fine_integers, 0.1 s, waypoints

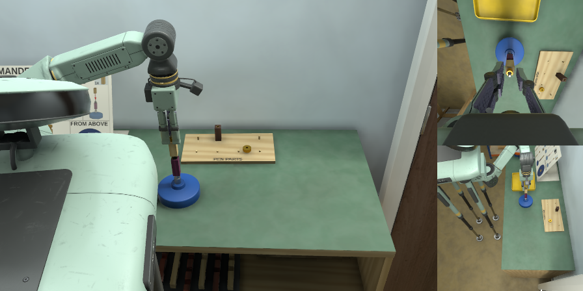R 497 -196 206, 0 0 -100, 100 -9 0, 25. Base. Camera -387 -277 830, 80 -3 -61, -7 -100 -4
49657,-19582,20637,23170,21178,66,2485,0,0,0

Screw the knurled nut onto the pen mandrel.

50101,-25091,20517,23094,21120,196,2488,10,3,-1
